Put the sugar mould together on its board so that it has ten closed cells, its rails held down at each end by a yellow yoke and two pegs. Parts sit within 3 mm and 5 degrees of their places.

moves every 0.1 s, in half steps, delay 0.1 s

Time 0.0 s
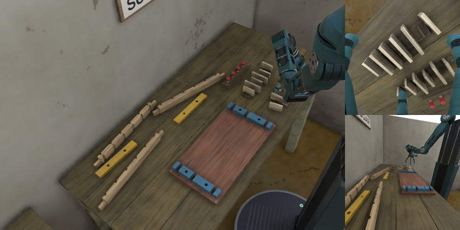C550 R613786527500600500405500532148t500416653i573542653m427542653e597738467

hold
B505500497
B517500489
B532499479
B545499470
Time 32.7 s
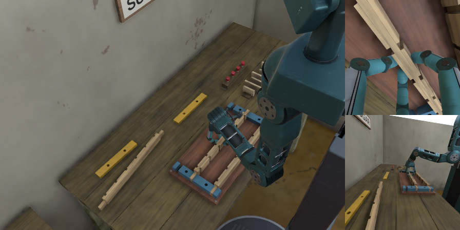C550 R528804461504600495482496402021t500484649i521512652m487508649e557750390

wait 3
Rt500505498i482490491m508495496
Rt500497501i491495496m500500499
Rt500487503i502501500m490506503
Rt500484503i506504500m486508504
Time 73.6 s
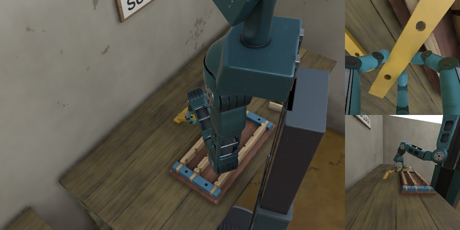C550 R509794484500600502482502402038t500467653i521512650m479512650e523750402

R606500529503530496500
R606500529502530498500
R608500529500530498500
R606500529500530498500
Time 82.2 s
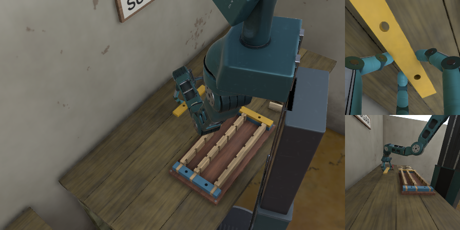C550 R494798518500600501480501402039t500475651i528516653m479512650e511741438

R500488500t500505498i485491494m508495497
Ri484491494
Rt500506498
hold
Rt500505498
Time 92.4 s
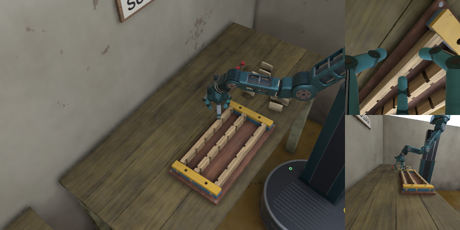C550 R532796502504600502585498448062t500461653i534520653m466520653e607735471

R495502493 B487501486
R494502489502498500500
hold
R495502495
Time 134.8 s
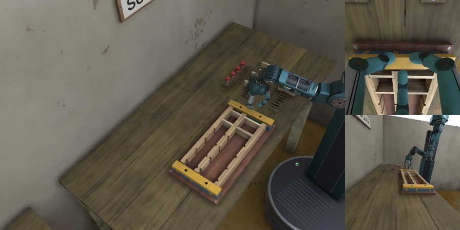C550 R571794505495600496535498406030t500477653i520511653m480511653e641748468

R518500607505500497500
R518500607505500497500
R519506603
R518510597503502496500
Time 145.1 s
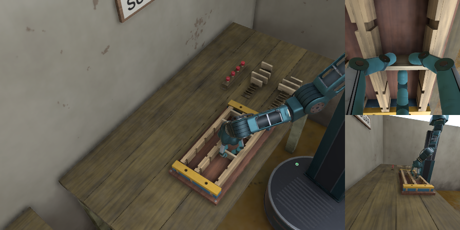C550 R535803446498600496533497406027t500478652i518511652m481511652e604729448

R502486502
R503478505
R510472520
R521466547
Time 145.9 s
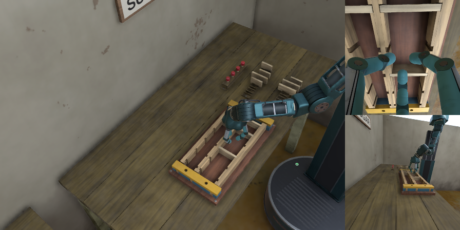C550 R542795460498600496533497406028t500478652i519511653m481511652e614737455

R544500598
R544502596502498498500
R546502597
R546500599
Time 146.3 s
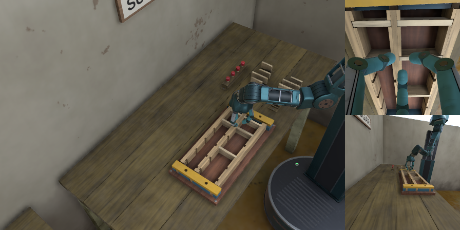C550 R551795481499600497534497406028t500478652i519511653m481511652e624742464

R546500599502500500500
R546500599
R544500598
R544500598502500498500
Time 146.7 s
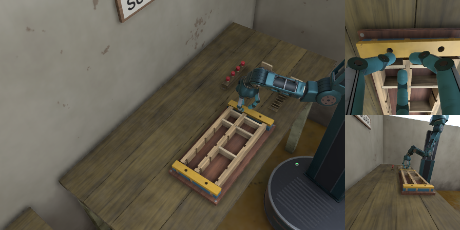C550 R561795503499600497534498406028t500478652i519511653m481511652e631745470

R544500598
R544500598504500501500
R544500596
R546500597502498498500
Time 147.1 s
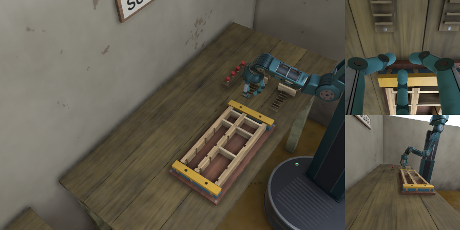C550 R570795524499600498534499406028t500478652i519511653m481511652e634745476

R544502596
R543506594
R539514583502500500500
R530522565
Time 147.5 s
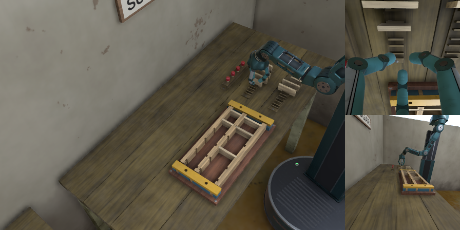C550 R580795545500600499535499406028t500478652i519511653m481511652e634743484

R520524543
R510522520
R505516507
hold
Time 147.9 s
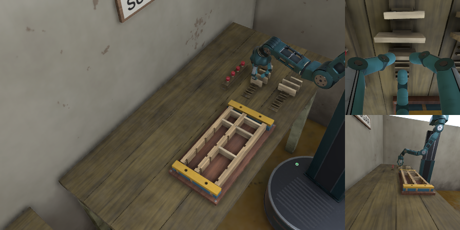C550 R585800555500600499535499406028t500478652i519511653m481511652e634742489

hold
hold
R500506500
R498512500
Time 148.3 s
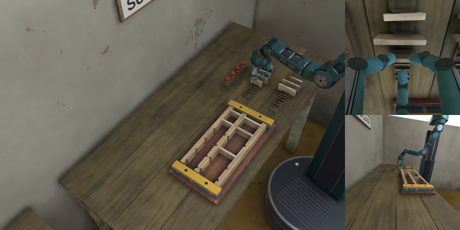C550 R585801555500600500535500406028t500478652i519511653m481511652e635742489

R498520500
R498524500
R500520500
R500514500
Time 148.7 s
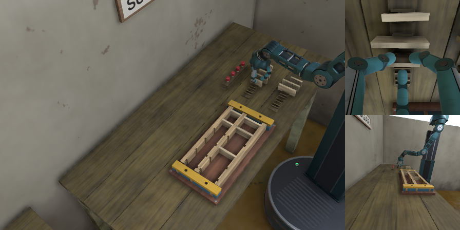C550 R585806555500600500535500406028t500478652i519511653m481511652e634742489

hold
hold
hold
Rt500504500i495497500m504498500
hold
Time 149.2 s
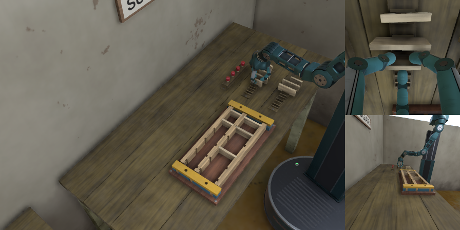C550 R585807555500600500535500406028t500478652i519511653m481511652e634742489

Rt500504500i495497500m504498500
Rt500504501i496498500m504498500
Rt500504501m504498500
R500500500t500501500i497498499m502499499
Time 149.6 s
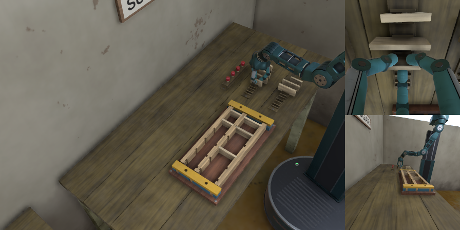C550 R585807555500600500535500406018t500482652i514508653m485509652e634742489

Rt500503498i493496497m506497497
Rt500505496i490494494m509495495
R500492500i492495495
R500480500t500505497i492495495m510494495
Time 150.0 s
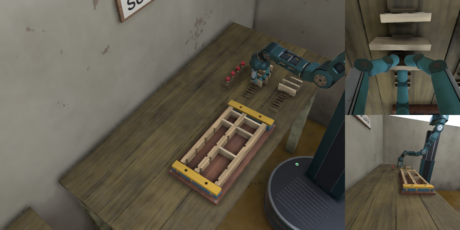C550 R585807555500600500535500406012t500485651i510506652m486508652e634742489

R500462500
R500444500
R500442500
R500456500
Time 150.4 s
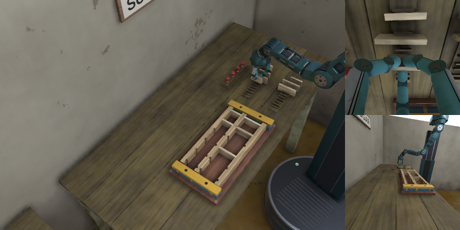C550 R584799555499600500535500406010t500487650i509505651m486508652e634742489

R500476500
hold
hold
hold
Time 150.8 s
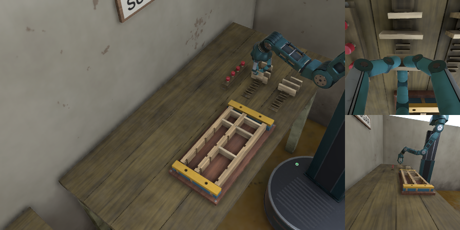C550 R584793555500600500535500406010t500487650i509505651m486508652e634742489

R497490493
R491480484
R473478460
R455482436
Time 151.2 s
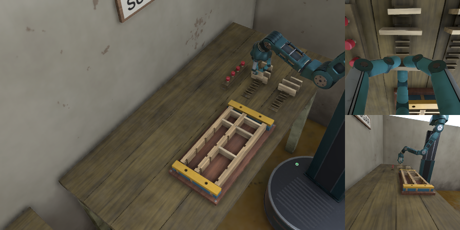C550 R583790553500600500535500406010t500487650i509505651m486508652e634742489

R446490420498500502500
R442496411
R440500409498500502500
R438500410498500502500
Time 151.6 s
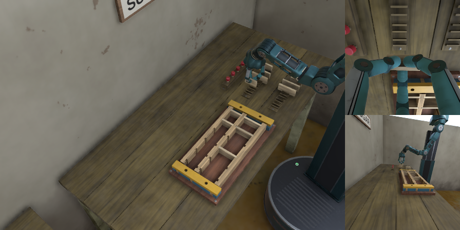C550 R571789535499600499535500406010t500487650i509505651m486508652e631743482

R438500412496500501500
R438498412
R438500410498498502500
R440500411497498504500
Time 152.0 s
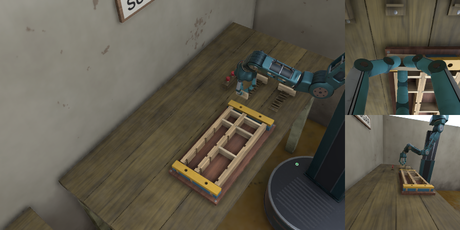C550 R558788516498600497535498406010t500487650i509505651m486508652e626742477

R440500411
R440500411498500502500
R438500410496500501500
R438500410495500503500
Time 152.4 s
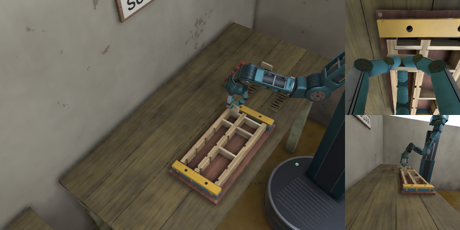C550 R545789497497600496536498407010t500487650i509505651m486508652e619740471

R442502413
R446506420498498502500
R456510434498498502500
R467512451
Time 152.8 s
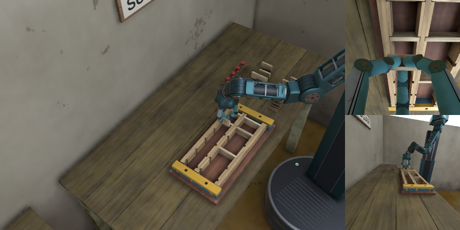C550 R533790479496600494536496407010t500487650i509505651m486508652e609734464

R479514469
R489512486
R495508493
hold
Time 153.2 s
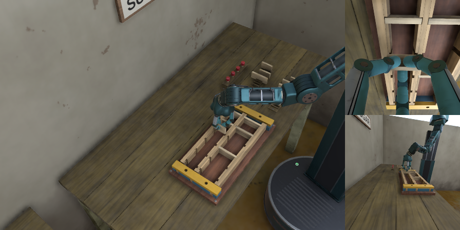C550 R529792473495600494536496407010t500487650i509505651m486508652e604731461

hold
hold
R502502500498500502500
R504504501
R502508500
